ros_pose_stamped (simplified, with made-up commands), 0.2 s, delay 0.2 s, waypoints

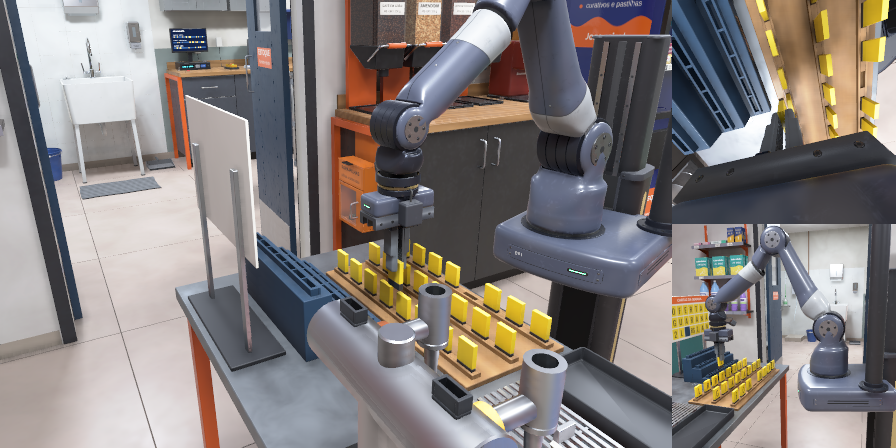R 502 -83 919, 0 0 -100, -97 26 1, 7. Base. Camera 1112 414 1281, -65 -68 -35, -72 69 -1
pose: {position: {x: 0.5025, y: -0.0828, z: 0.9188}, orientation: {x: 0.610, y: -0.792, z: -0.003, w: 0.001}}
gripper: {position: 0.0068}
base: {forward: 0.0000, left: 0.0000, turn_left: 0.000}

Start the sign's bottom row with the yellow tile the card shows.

pose: {position: {x: 0.5594, y: -0.1016, z: 0.8988}, orientation: {x: 0.607, y: -0.795, z: 0.000, w: 0.002}}
gripper: {position: 0.0003}
base: {forward: 0.0001, left: -0.0001, turn_left: 0.000}
